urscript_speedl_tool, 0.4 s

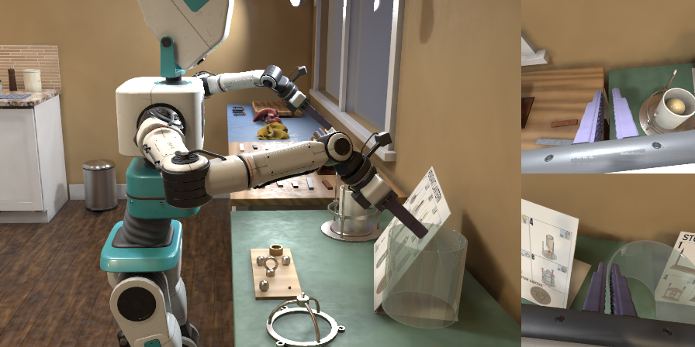R 335 427 1100, 73 68 7, 7 1 -100, 8. L 232 361 1914, 75 65 12, 15 1 -99, 16. Base. Camera 682, 0 27 96, 100 -1 0

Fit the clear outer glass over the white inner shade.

speedl(in_tool([0.154, -0.098, -0.144, 0.11, 0.00, -0.09]), a=5) # right
rq_move(254) # right
speedl(in_tool([0.003, -0.088, 0.006, 0.00, 0.00, 0.00]), a=5) # left
rq_move(224) # left
set_base([0.000, 0.000, 0.000])
